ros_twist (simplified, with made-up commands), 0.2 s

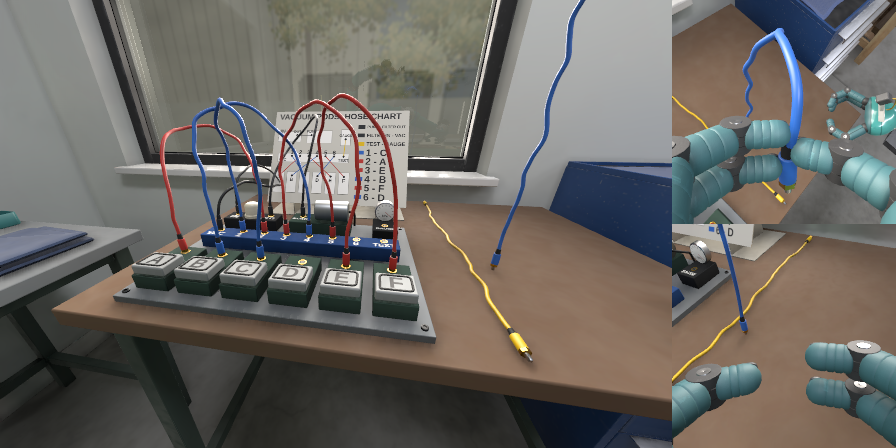R 427 -440 167, 82 33 -48, 36 -93 -2, 25, tips 0 -22 129, 12 20 131, -12 20 130. L 489 -235 462, 25 -65 -72, -86 -50 15, 1, tips 0 12 130, 12 -4 131, -12 -8 130. Base. Head 0 23. Camera 201 0 251, 92 0 -39, 0 -100 0

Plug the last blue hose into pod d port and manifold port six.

right_twist: {linear: {x: 0.095, y: 0.143, z: -0.157}, angular: {x: 0.17, y: -0.26, z: 0.31}}
right_gripper: {position: 0.026}
right_thumb: {thumb_x: 0.000, thumb_y: 0.000, thumb_z: 0.000}
right_index: {index_x: 0.000, index_y: 0.000, index_z: 0.000}
right_middle: {middle_x: 0.000, middle_y: 0.000, middle_z: 0.000}
left_twist: {linear: {x: 0.000, y: 0.000, z: 0.000}, angular: {x: 0.00, y: 0.00, z: 0.00}}
left_gripper: {position: 0.000}
left_thumb: {thumb_x: 0.000, thumb_y: 0.000, thumb_z: 0.000}
left_index: {index_x: 0.000, index_y: 0.000, index_z: 0.000}
left_middle: {middle_x: 0.000, middle_y: 0.000, middle_z: 0.000}
cmd_vel: {linear: {x: 0.000, y: 0.000}, angular: {z: 0.00}}
head: {pan: 0.00, tilt: 0.00}
